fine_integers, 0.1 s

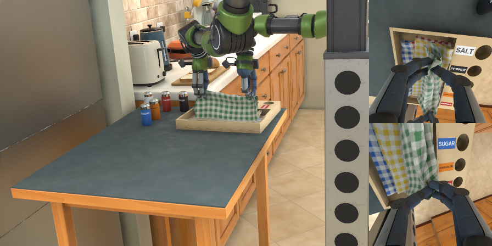R 229 -236 105, -1 -29 -96, -5 -95 29, 0, tips 0 -5 143, 12 5 145, -12 7 145. L 406 -235 101, 1 7 -100, -5 -100 -7, 0, tips 0 7 143, 12 -7 145, -12 -6 145. Base. Camera -188 1393 525, 37 -88 -29, -93 -36 -9
22893,-23626,10474,28428,-667,-51,0,0,-511,14254,1151,550,14485,-1152,730,14476,40594,-23488,10135,-30696,844,-150,0,0,658,14305,1151,-653,14483,-1152,-643,14473,0,0,0

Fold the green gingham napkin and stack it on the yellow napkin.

22919,-24523,12487,27999,-653,-66,0,0,481,13757,1152,-272,14180,-1152,-62,14152,40530,-24745,11934,-31905,864,-133,0,0,-306,13873,1151,233,14088,-1152,157,14140,0,-4,0
